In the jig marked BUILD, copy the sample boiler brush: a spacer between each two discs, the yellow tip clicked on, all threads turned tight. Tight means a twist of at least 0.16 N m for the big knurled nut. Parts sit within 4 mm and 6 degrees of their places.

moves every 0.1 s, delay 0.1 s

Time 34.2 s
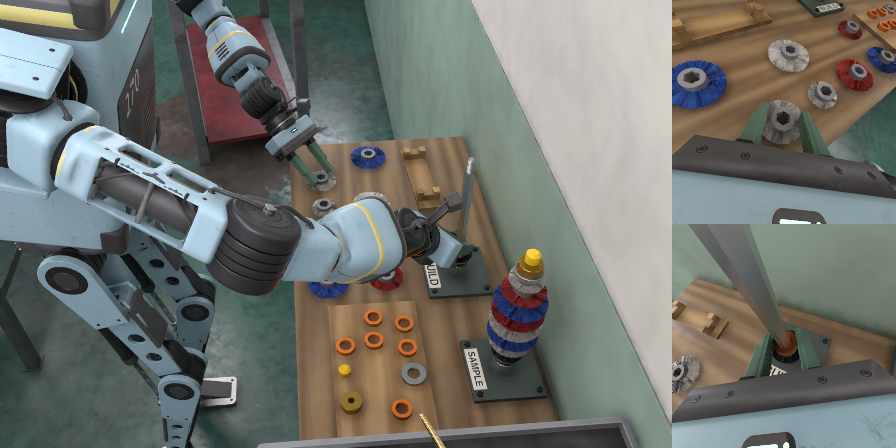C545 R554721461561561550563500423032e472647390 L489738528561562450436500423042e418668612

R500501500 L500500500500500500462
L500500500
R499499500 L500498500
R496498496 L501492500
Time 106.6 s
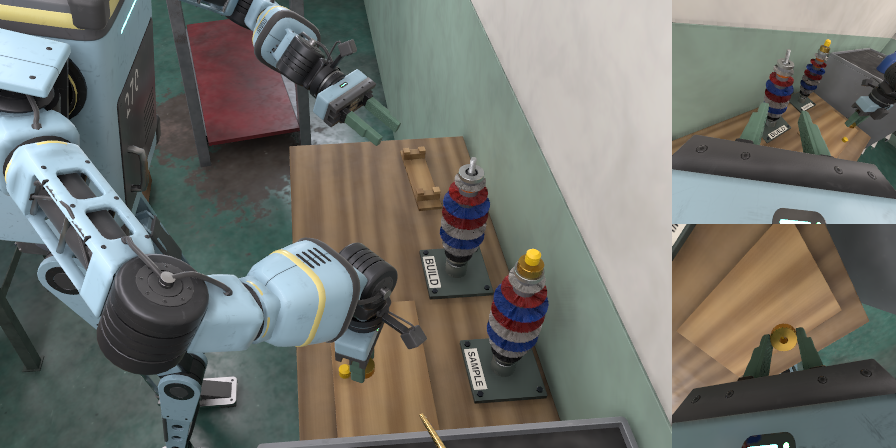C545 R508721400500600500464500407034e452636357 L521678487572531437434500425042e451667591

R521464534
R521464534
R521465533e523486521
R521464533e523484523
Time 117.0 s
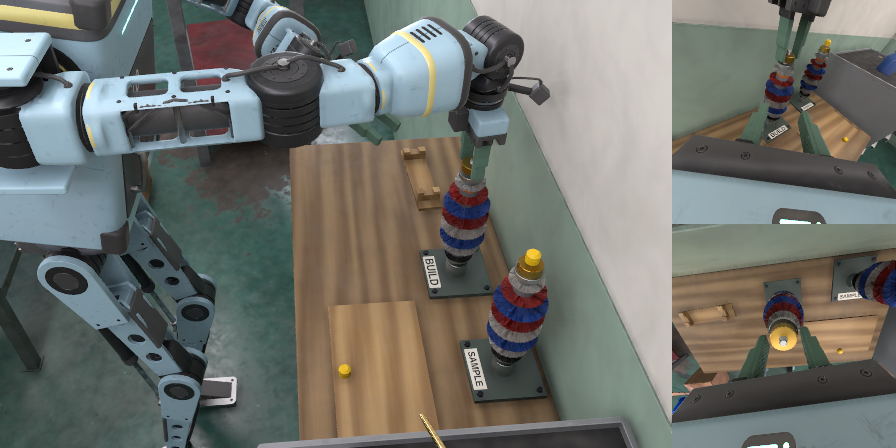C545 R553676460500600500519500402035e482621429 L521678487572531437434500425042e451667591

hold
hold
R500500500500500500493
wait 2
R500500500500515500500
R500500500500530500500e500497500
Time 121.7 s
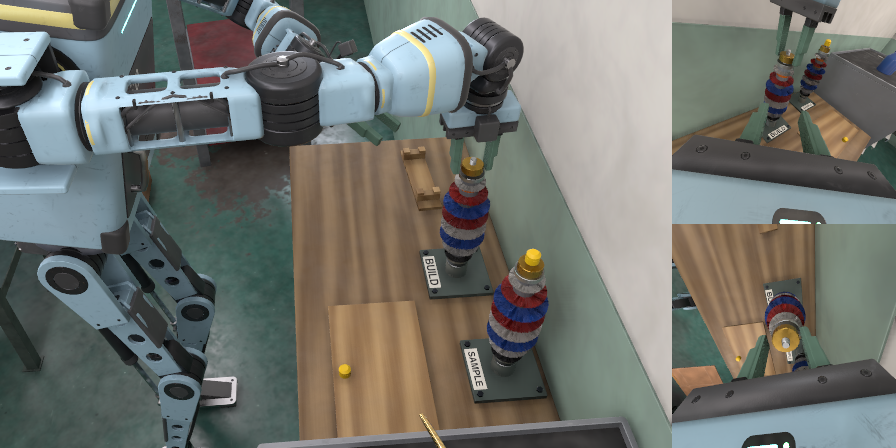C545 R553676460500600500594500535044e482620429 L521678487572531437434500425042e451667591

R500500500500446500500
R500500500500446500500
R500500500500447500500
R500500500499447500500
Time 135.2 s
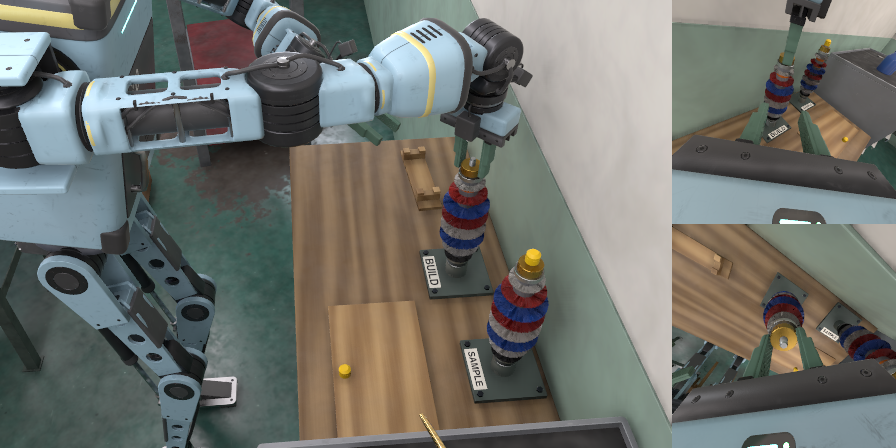C545 R553677460500600500570500429044e482621429 L521678487572531437434500425042e451667591

hold
R500500500500498500500
R500500500500485500500
R500500500500470500500
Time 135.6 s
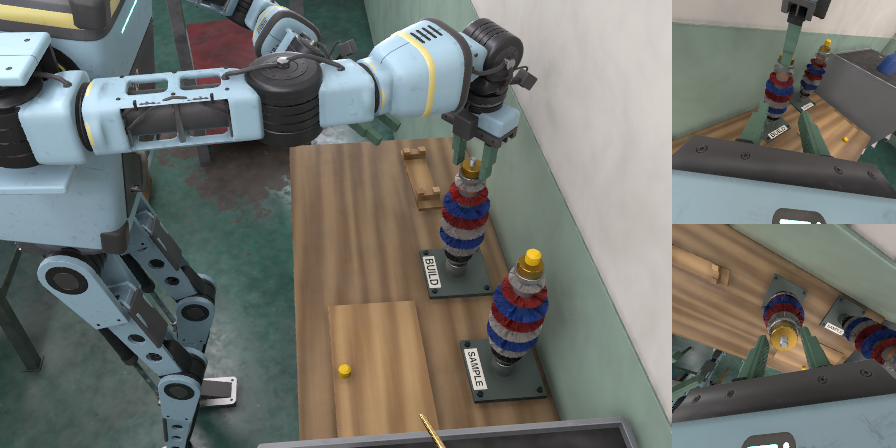C545 R553677460500600500571500429044e482621429 L521678487572531437434500425042e451667591

R500501500500457500500
R500501500500449500500e500497499
R500500500500445500500
R500499500500444500500
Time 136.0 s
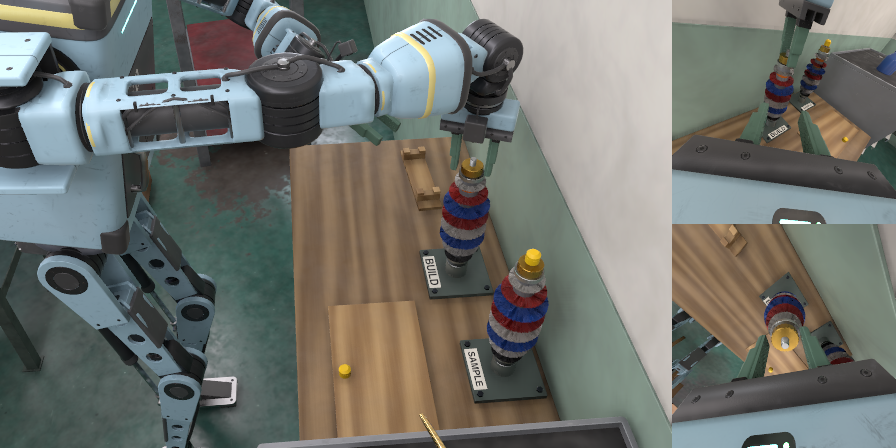C545 R553677460500600500599500488044e482620429 L521678487572531437434500425042e451667591

R500500500500444500500
R500500500500444500500
R500500500500444500500
R500500500500444500500
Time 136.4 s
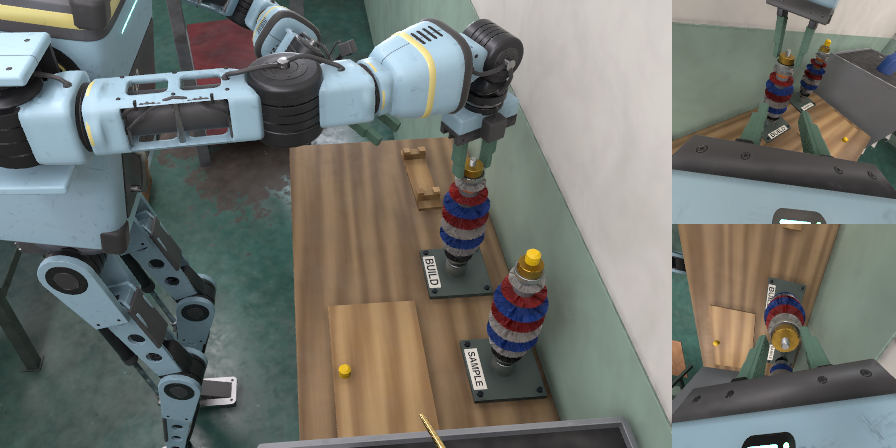C545 R553677460500600500576500565044e482621429 L521678487572531437434500425042e451667591

R500500500500444500500
R500500500500444500500e500497500
R499500500500445500500
R500500500500445499500
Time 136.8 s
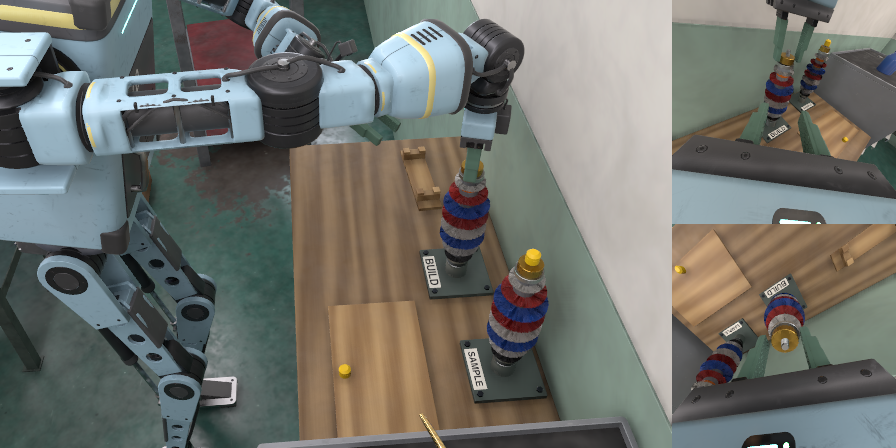C545 R553677460500600500503500600044e482621429 L521678487572531437434500425042e451667591

R500500500500444499500
R500500500499444500500
R500500500499445500500
R500500501500445500500e499498503
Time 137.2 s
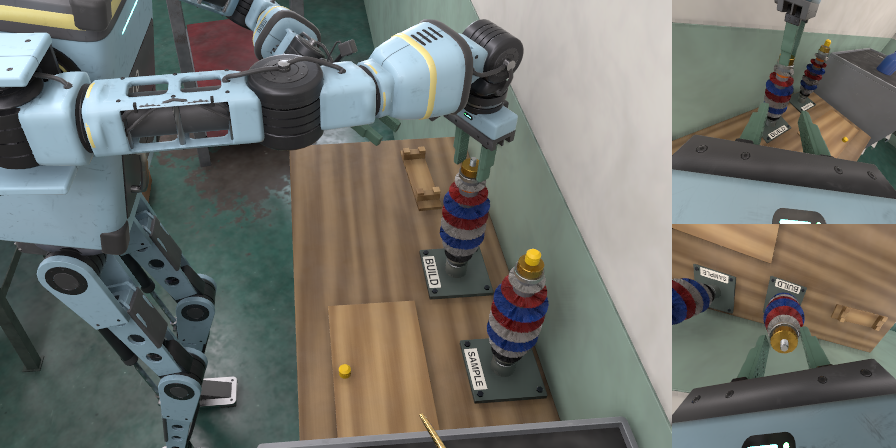C545 R553677460500600500428500570044e482621429 L521678487572531437434500425042e451667591

R500500500500444500500
R500499500500444500500
R500501500500444500500
R500500500500444500500
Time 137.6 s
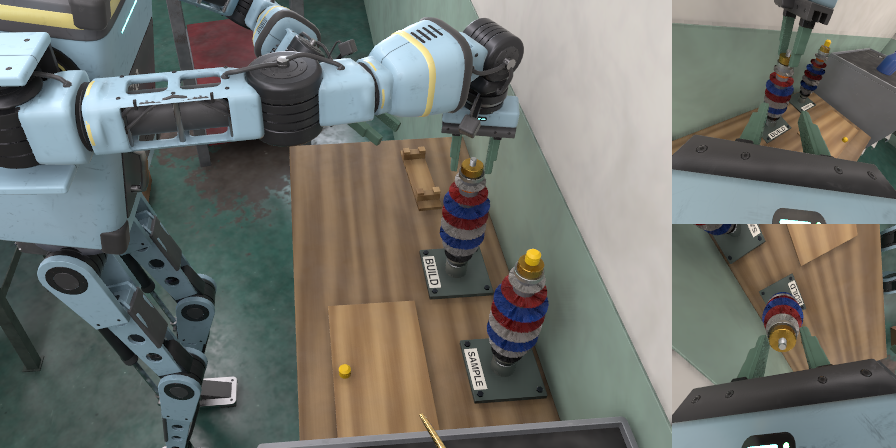C545 R552677460500600500400500494044e482621430 L521678487572531437434500425042e451667591

R500500500500444499500
R500500500500445499500
R500500499499445500500
R500500500499445500500e499497503
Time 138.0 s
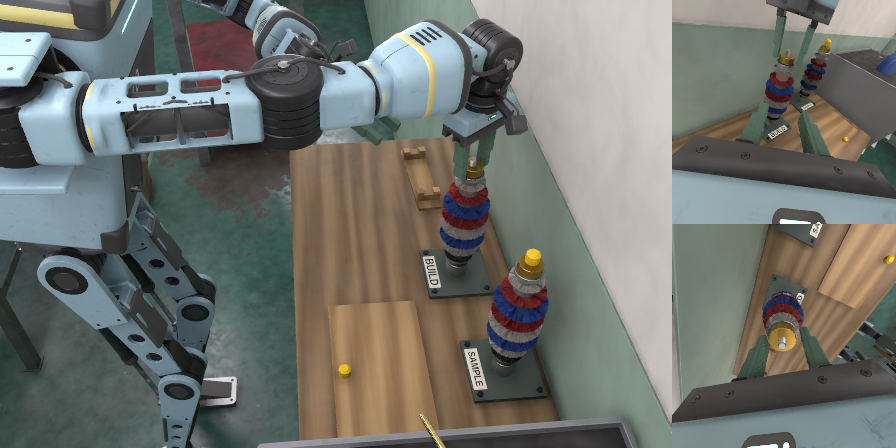C545 R553677460500600500437500423044e482622429 L521678487572531437434500425042e451667591

R500500501500452500500
R501500500500462500478
R500501500500478500500
hold
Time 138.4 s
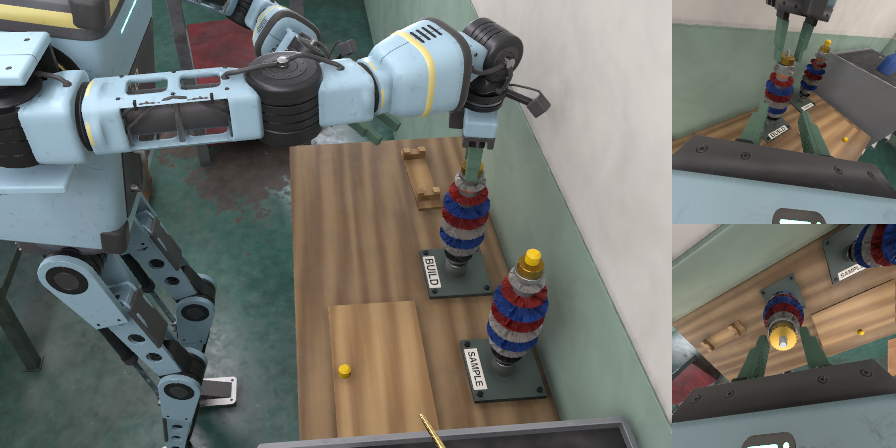C545 R553677460500600500496500400034e482621430 L521678487572531437434500425042e451667591

hold
hold
hold
R500500500500513500500
R500500500500528500500
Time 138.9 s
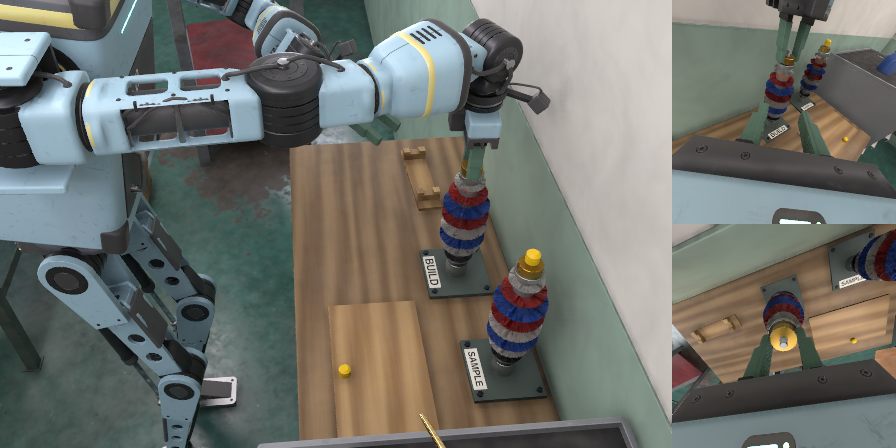C545 R553677460500600500496500400034e482621430 L521678487572531437434500425042e451667591

R500500500500539500500
R500500499500546500500
R500500499500549500500
R500500499500549500500e500497499
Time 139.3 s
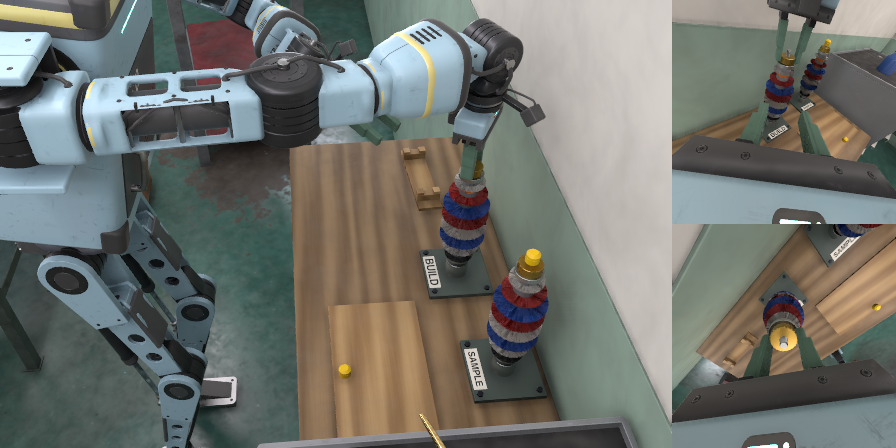C545 R553677461500600500440500420034e482622430 L521678487572531437434500425042e451667591

R500500500500549500500
R500500499500550500500
R500500499500550500500
R500500499500549500500
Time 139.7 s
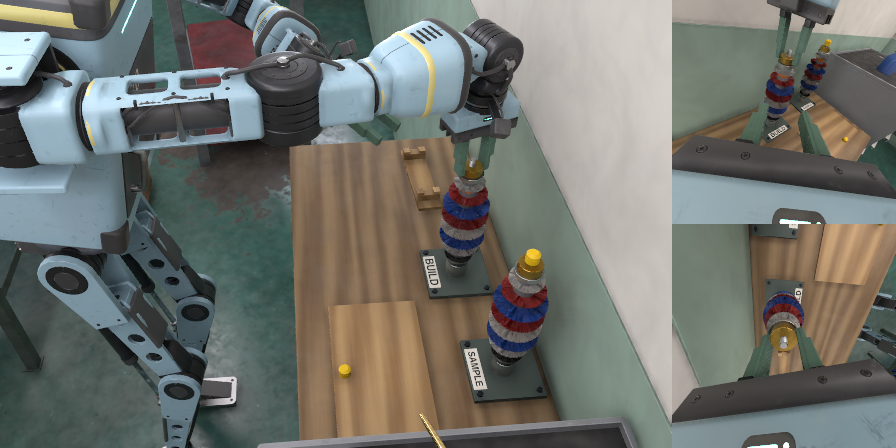C545 R553677461500600500402500481034e482621429 L521678487572531437434500425042e451667591

R500500499500550500500
R500500499500549501500
R499500499500543501500
R499500500499535500500e500497499
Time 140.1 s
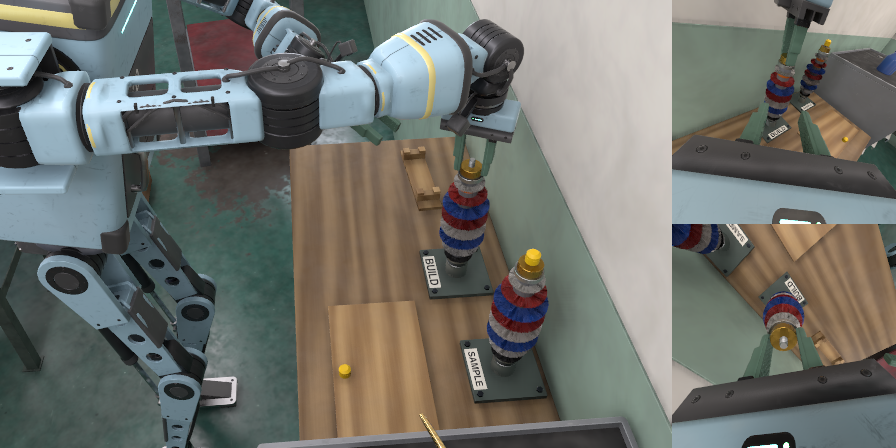C545 R553677460500600501414500550034e482622430 L521678487572531437434500425042e451667591

R499500500500528500500
R499500500500523501500
R500500500500521501500
R500500500500520500500
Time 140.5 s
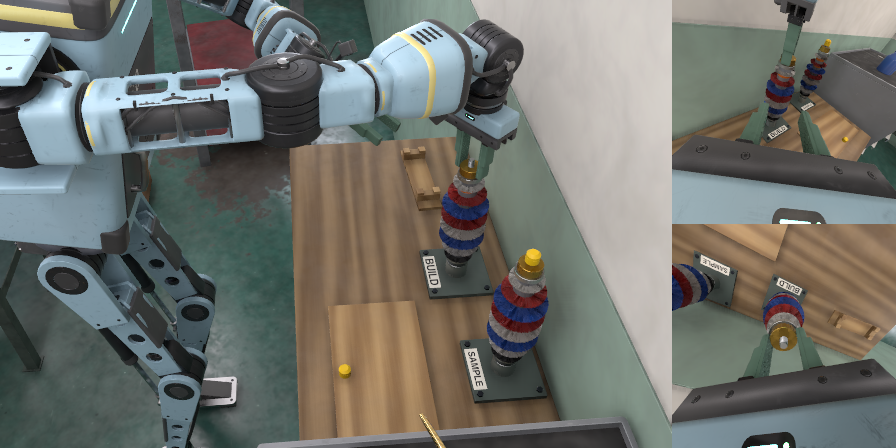C545 R553677460500600500440500580034e482621430 L521678487572531437434500425042e451667591

R499500500500520500500
R499500500500520500500
R500500500500520500500
R500500500500520500500
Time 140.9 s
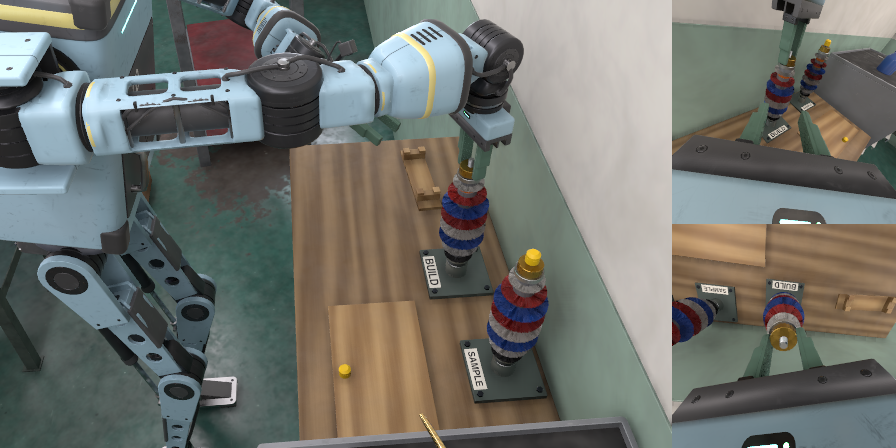C545 R553677460500600500467500594034e482621429 L521678487572531437434500425042e451667591

R500500500500520500500
R500500500500521500500
R500500500500521500500
R500500500500520500500
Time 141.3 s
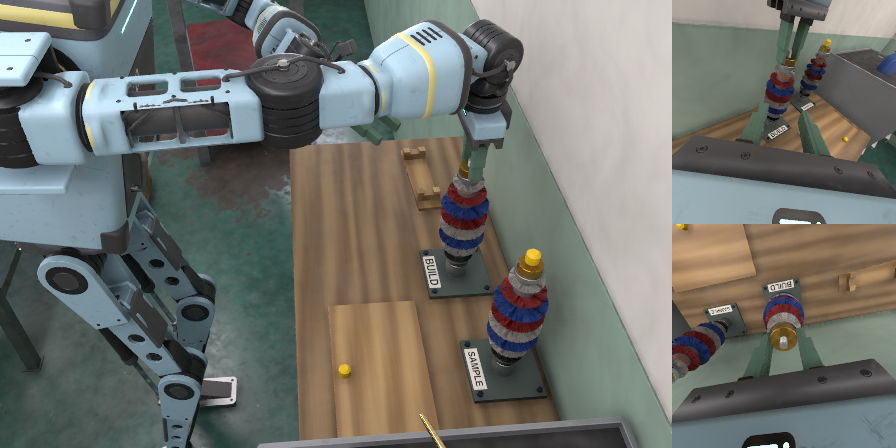C545 R553677460500600500497500600034e482622429 L521678487572531437434500425042e451667591

R500500500500520500500
R500500500500520500500e500496500
R499500500500516500500
R499500500500510500500
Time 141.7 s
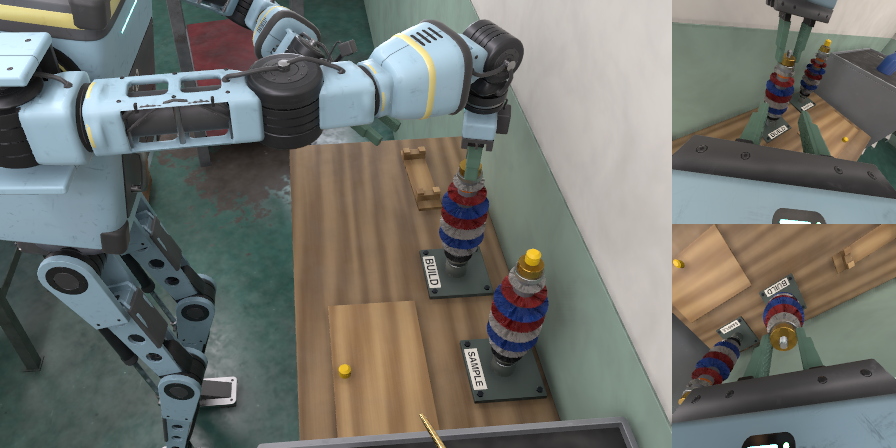C545 R553677460500600500525500597034e482621429 L521678487572531437434500425042e451667591

R500500500500498500500
hold
hold
hold
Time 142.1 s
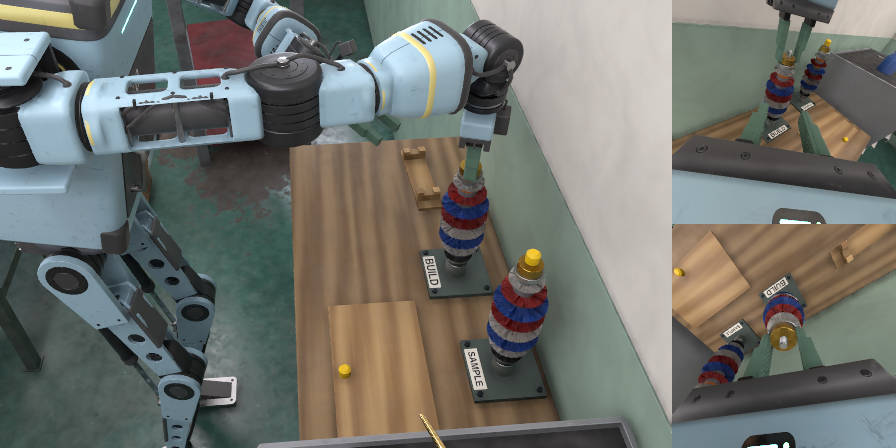C545 R553677460501600500526499597034e482621429 L521678487572531437434500425042e451667591

hold
R500500500500496500500
R500500500500493500512
R500500500500495500500
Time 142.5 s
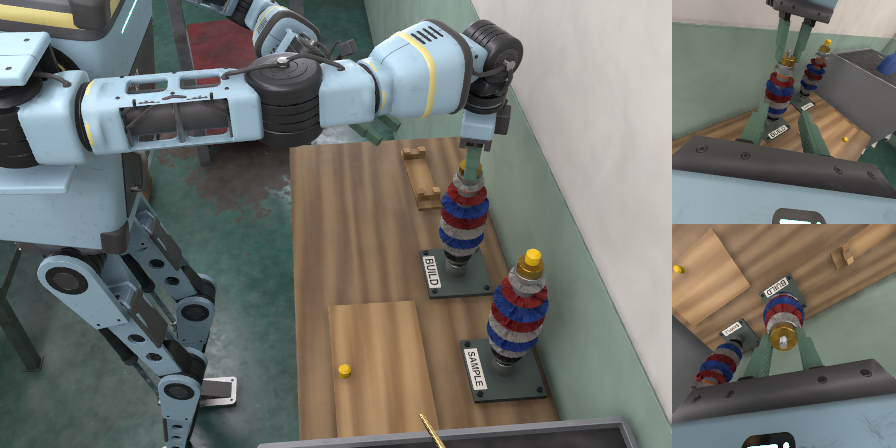C545 R553677460500600500521499598042e482621429 L521678487572531437434500425042e451667591

hold
hold
R500499500
R500493500
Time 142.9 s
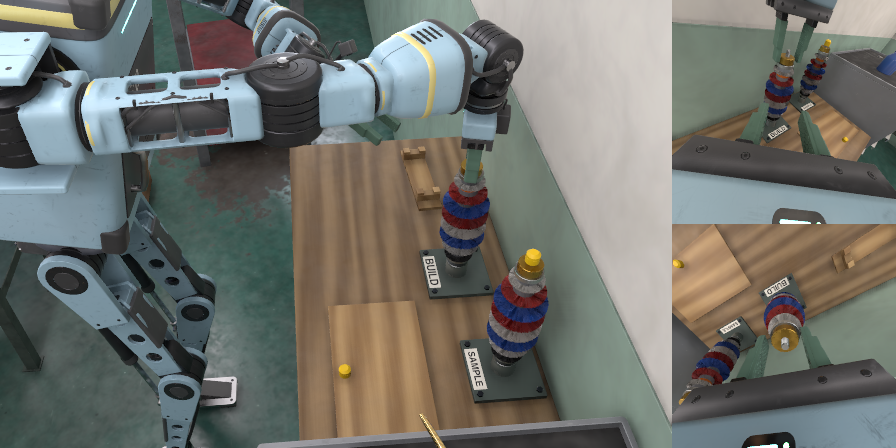C545 R553677460500600500519499598046e482621429 L521678487572531437434500425042e451667591

R500485499
R498477497500501500500
R495475495500503500500
R488481488500506500500
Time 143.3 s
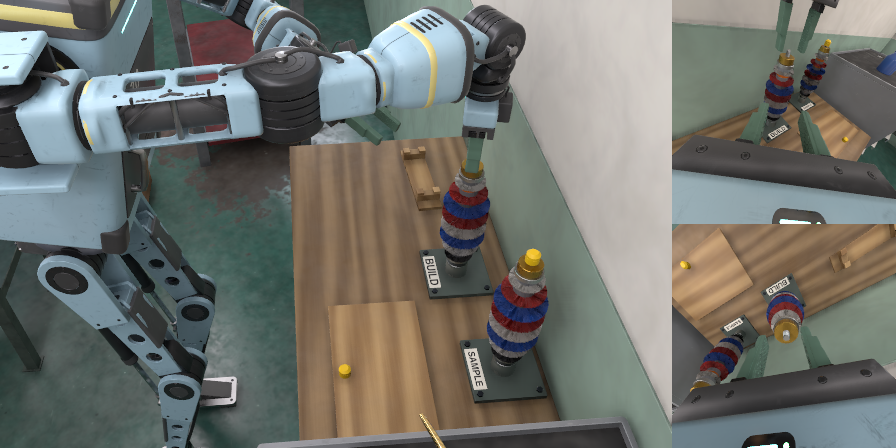C545 R552669459501600500521500598046e482616425 L521678487572531437434500425042e451667591

R482490480500509500500
R475498471500512501500e495494442
R470501467501514501500e490495439
R467509465501516501500
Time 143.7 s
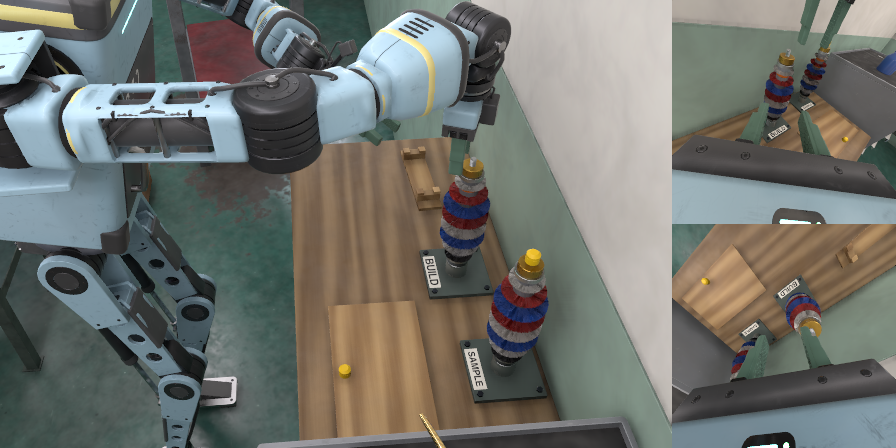C545 R542666448501600500537500593046e480614401 L521678487572531437434500425042e451667591

R466518464500518500485
R468529466500517501500
R472537470500516501500
R475542473500515501500
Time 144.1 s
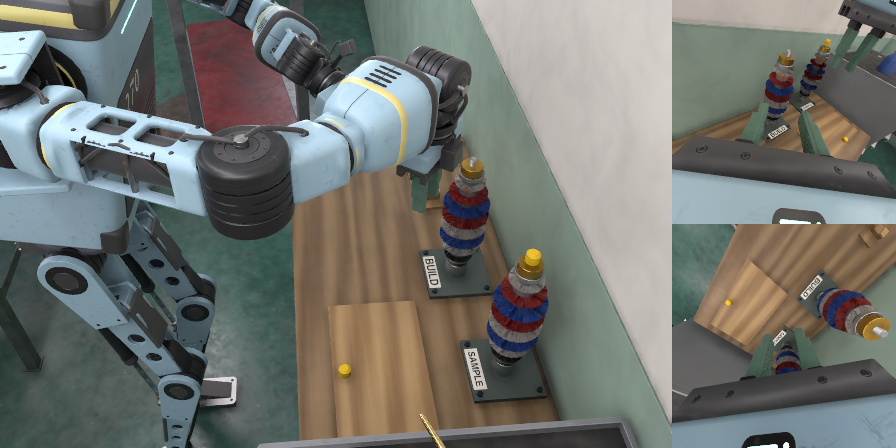C545 R528678434501600500559500581031e473619380 L521678487572531437434500425042e451667591

R476545475500515500500e483516472
R477545475500515500500
R477544475500514500500
R477545474500514501500
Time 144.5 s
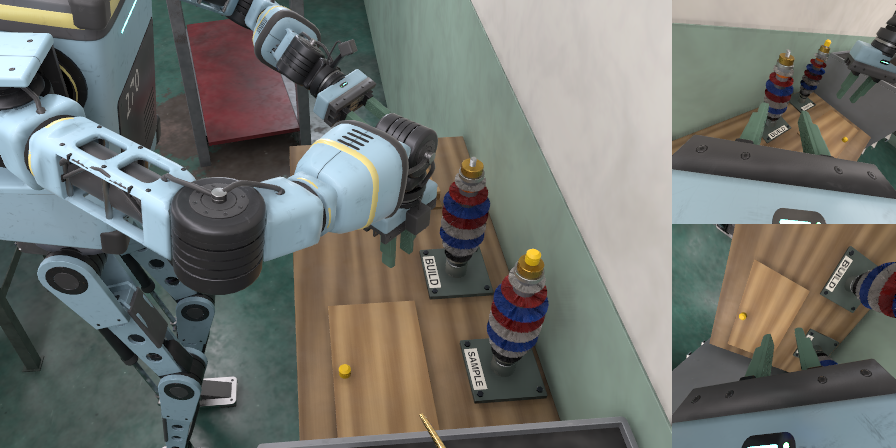C545 R518697423501600500575499566031e465626369 L521678487572531437434500425042e451667591

R476545474500515500500
R476544475500515500500
R477544475500514500500e482514484
R478542476500513500500e483512487
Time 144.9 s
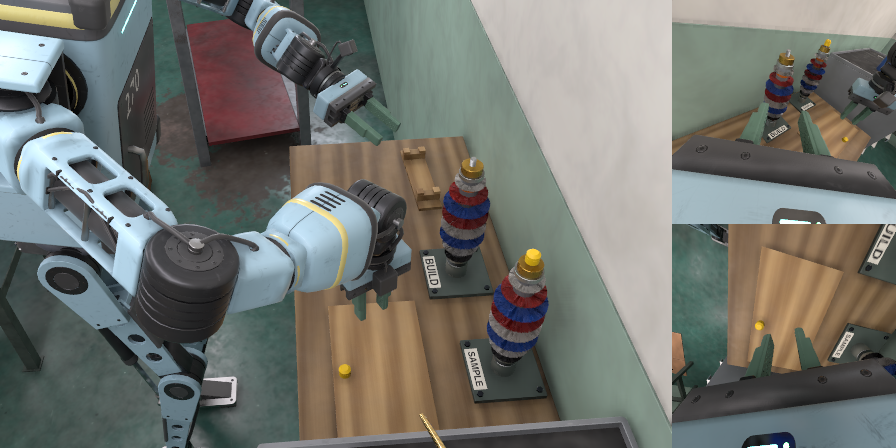C545 R508716412501600500588500547031e457634361 L521678487572531437434500425042e451667591

R480539478500512500500e484513489
R484530482500510500500e487511492
R489521488500507500500e492507495
R495510494
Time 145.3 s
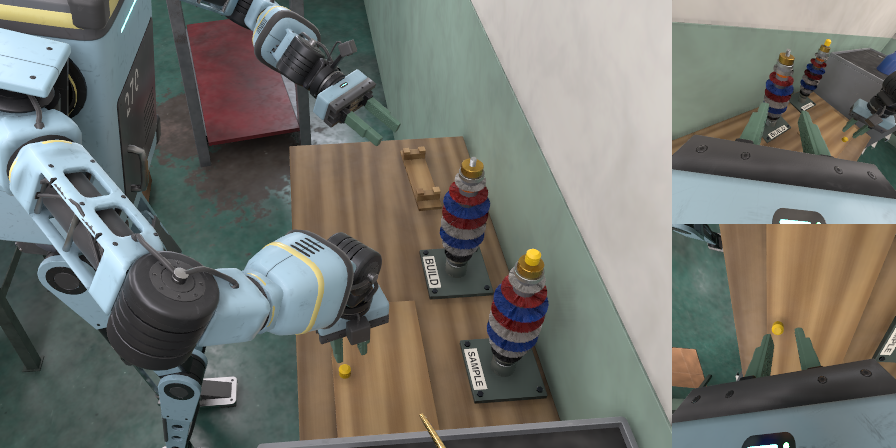C545 R501729405501600500594499534031e451638358 L521678487572531437434500425042e450667591

R498504498500501500500
hold
hold
R499504500
R498510500500501501500
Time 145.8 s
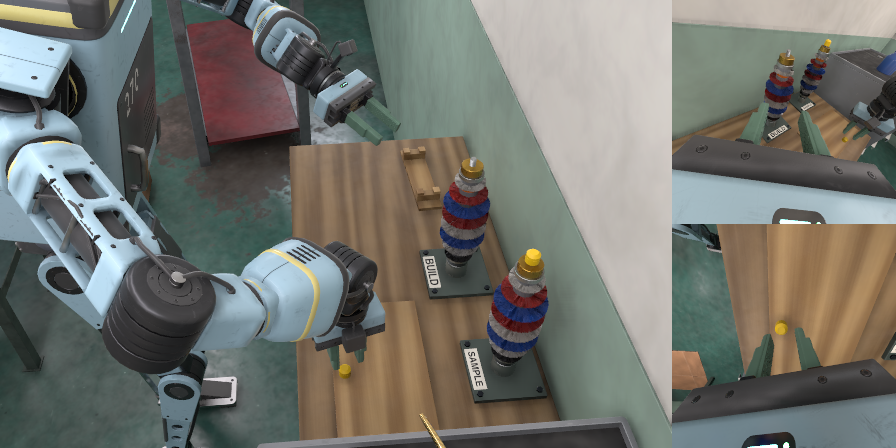C545 R500731404501600500595499533031e451639358 L521678487572531437434500425042e450667591

R497515501
R498516501
R499514500
R500511499
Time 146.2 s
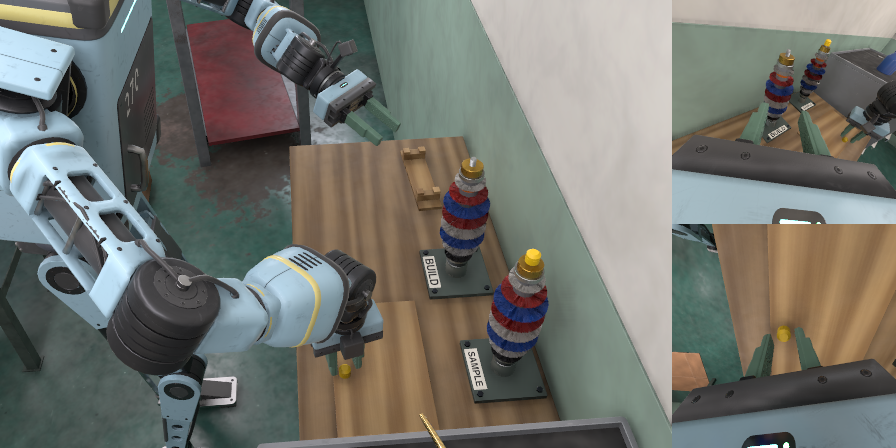C545 R499737404500600500595500532031e452642359 L521678487572531437434500425042e451667591

R500506500
R500502500
hold
R500500500500500500469
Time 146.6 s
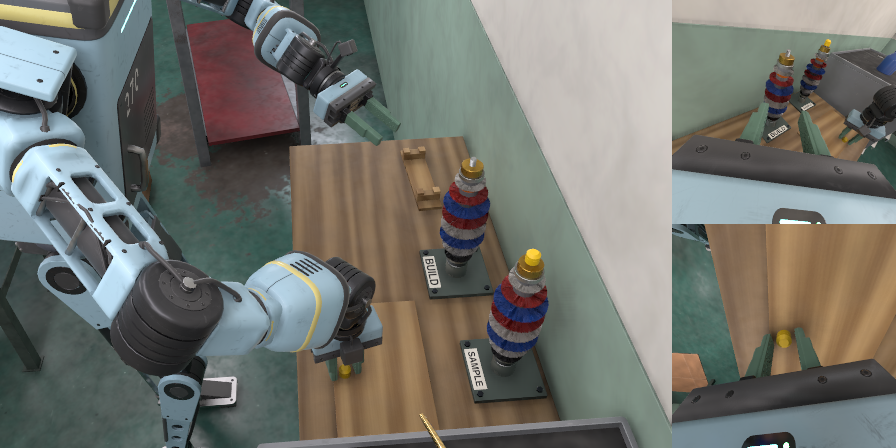C545 R499739404500600500595500532031e452643360 L521678487572531437434500425042e451667591

hold
hold
hold
R500499500
R500493500
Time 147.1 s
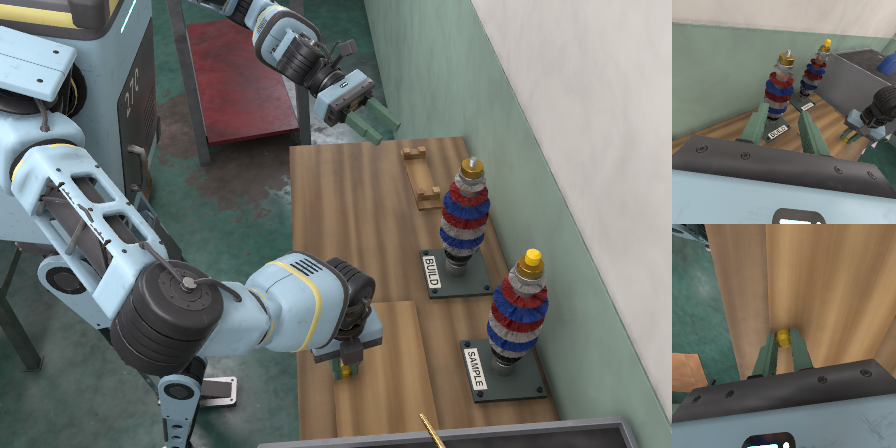C545 R499739404500600500595500532019e452643360 L521678487572531437434500425042e450667591

R501485501
R506473506
R512463511
R519459518e514483506
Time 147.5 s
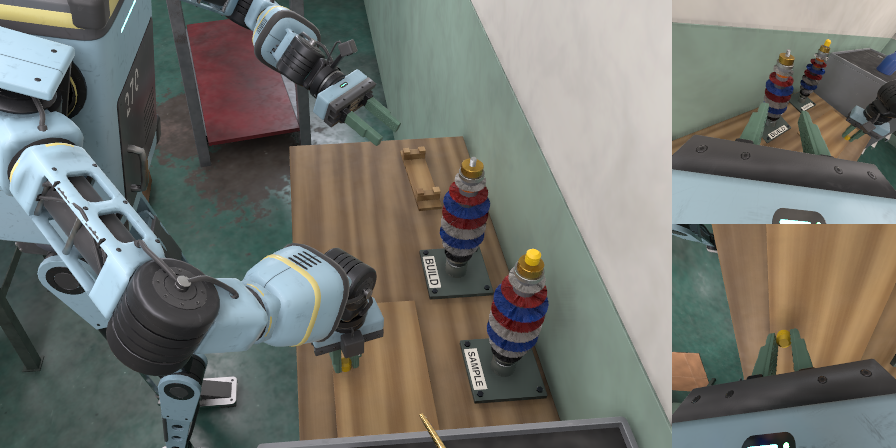C545 R501730406500600500595500532019e452639359 L521678487572531437434500425042e450667591

R524460525e520484514
R527462528e522486518
R529460528501500500500e522486520
R527462528e521487522
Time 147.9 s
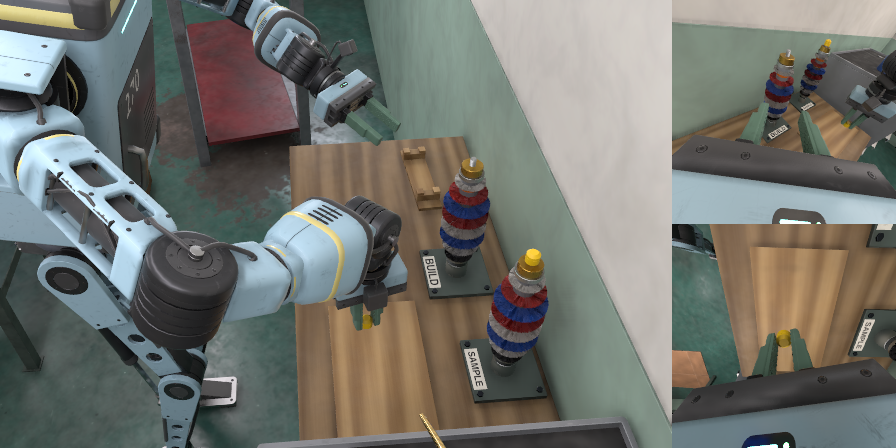C545 R511713416500600500595500532019e461633366 L521678487572531437434500425042e451667591

R527460527e521486524
R528460528e521484526
R527463528
R528461528
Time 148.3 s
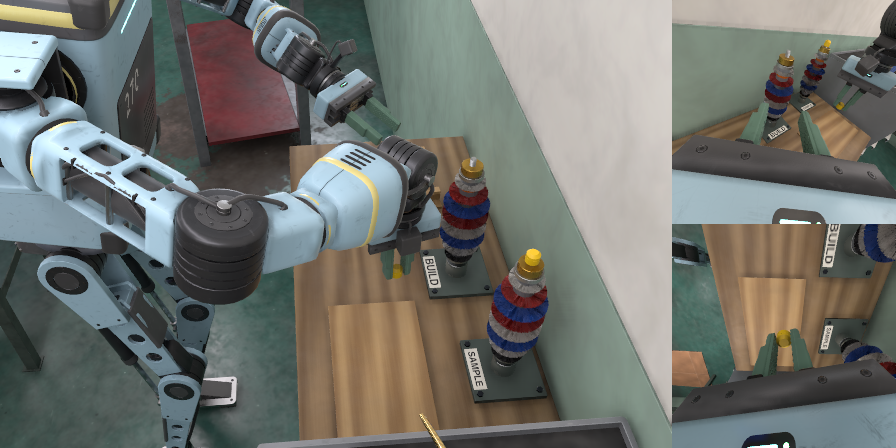C545 R523696428499600501595500532019e470626377 L521678487572531437434500425042e451667591

R527460527
R527461527
R528462528
R528463528
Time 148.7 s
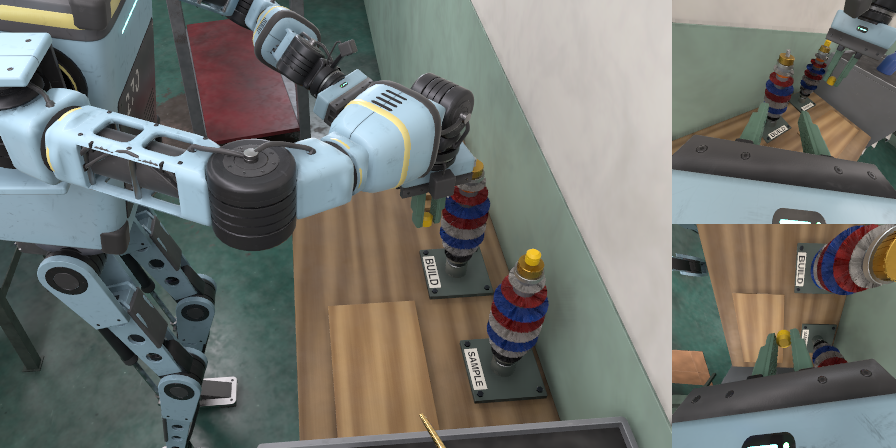C545 R535679440500600501595500532019e478620392 L521678487572531437434500425042e451667591

R528466528
R527476526
R525486525
R522493522
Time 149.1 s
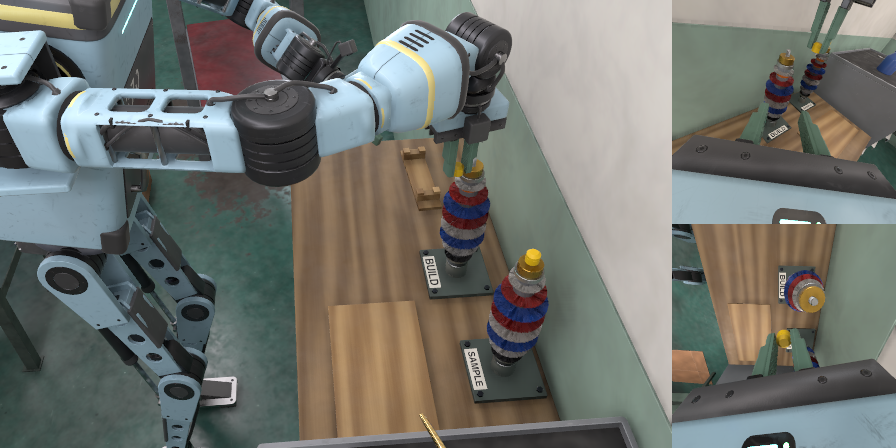C545 R547667451499600501595501532019e482615413 L521678487572531438434500425042e451667591

R518497516
R512500510
R505501504
hold
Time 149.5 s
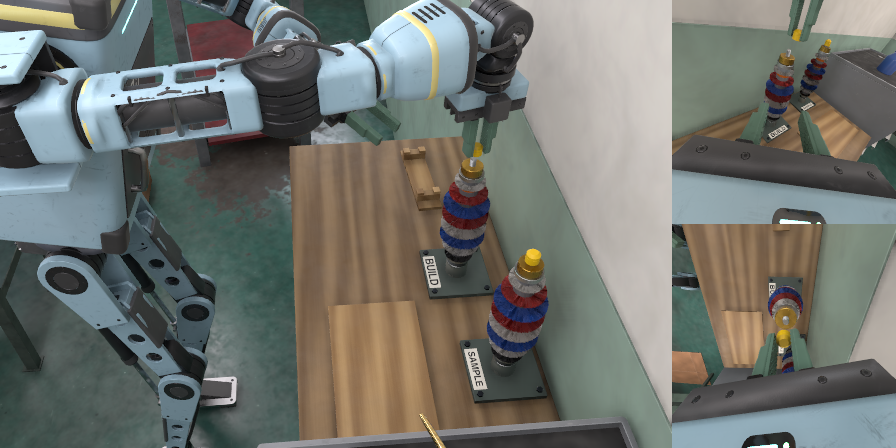C545 R553665458499600501595500532019e482615429 L521678487572531437434500425042e451667591

hold
hold
R500503503
R500507506
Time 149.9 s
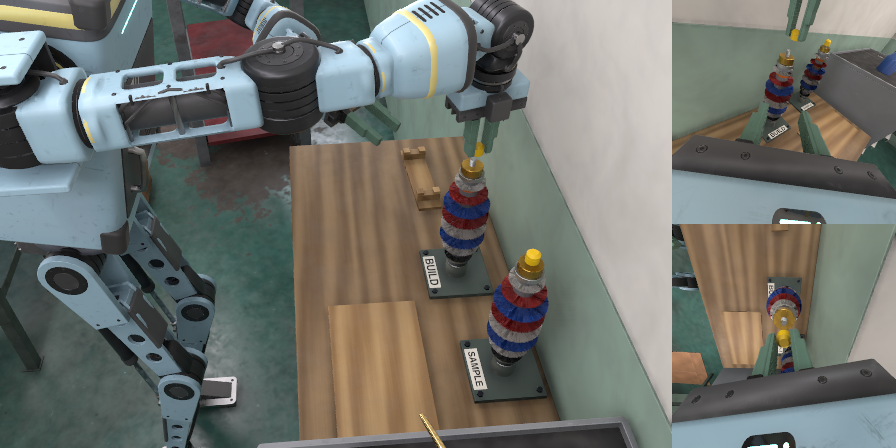C545 R553666458500600501595500532019e482616429 L521678487572531437434500425042e451667591

R500511506
R500513504
R500513502
R500512501
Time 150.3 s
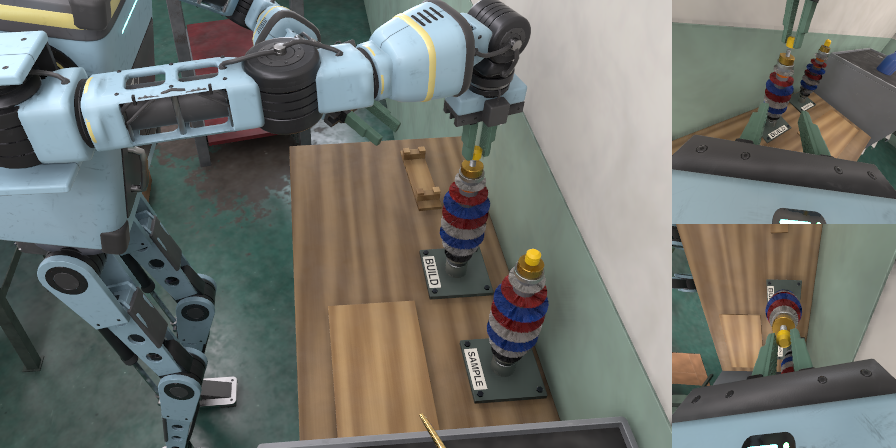C545 R553670460500600501595500532019e482618431 L521678487572531437434500425042e451667591

R500510500
R500509500
R500509500
R500511500
